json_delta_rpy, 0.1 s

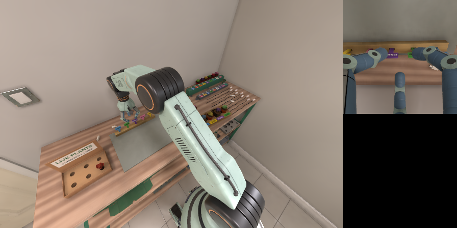R 595 112 991, 0 0 -100, 48 88 0, 43, tips 0 -30 146, 26 15 146, -26 15 146. Base. Head -33 46. Camera 39 166 1534, 58 -38 -72, -55 -84 0

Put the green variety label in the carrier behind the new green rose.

{"arm": {"position": {"x": 6.8, "y": 12.0, "z": -2.4}, "rotation": {"roll": 0.1, "pitch": 0.0, "yaw": 0.5}, "grip": 0.31}}
